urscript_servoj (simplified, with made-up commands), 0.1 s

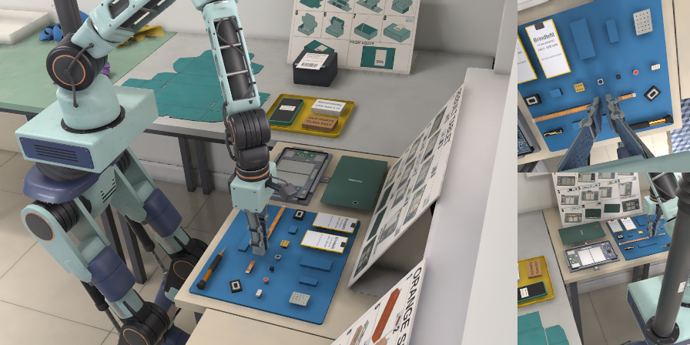R joints -15 50 -39 108 47 40 -52, 488 -119 818, 0 0 -100, 0 -100 0, 9. Torso joints 363. Base. Camera 889 -959 1642, -35 75 -57, 93 37 -8
servoj([-0.2695, 0.8680, -0.6750, 1.8773, 0.8266, 0.7025, -0.9049])
rq_move(238)
set_torso([0.363])
set_base([0.000, 0.000, 0.0000])

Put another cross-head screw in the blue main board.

rq_move(233)
